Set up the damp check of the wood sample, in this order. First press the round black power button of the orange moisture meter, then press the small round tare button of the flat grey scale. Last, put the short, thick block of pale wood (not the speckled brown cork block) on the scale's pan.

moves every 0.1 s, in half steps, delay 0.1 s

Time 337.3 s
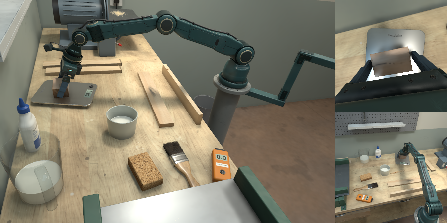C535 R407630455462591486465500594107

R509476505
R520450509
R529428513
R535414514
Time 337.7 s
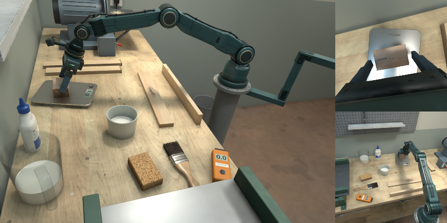C535 R410622456462591486465500594107

R537414514
R528432511
R520454509
R511478504
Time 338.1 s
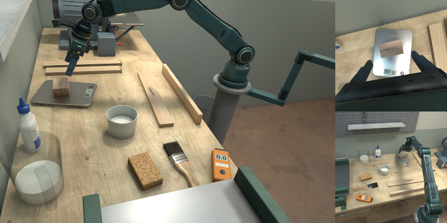C535 R417606458462591486465500594107

hold
hold
hold
hold
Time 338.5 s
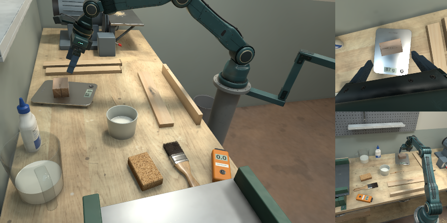C535 R418605459462591486465500594107

hold
hold
hold
hold
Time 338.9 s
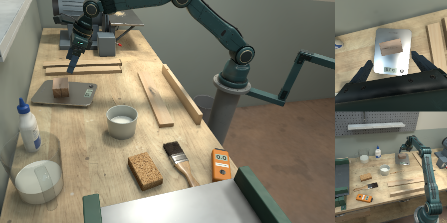C535 R418605459462591486465500594107

hold
hold
hold
hold
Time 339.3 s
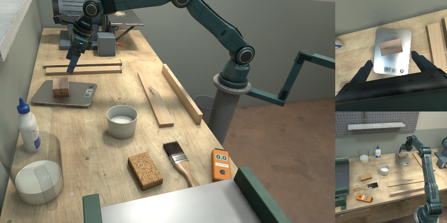C535 R418605459462591486465500594107

done
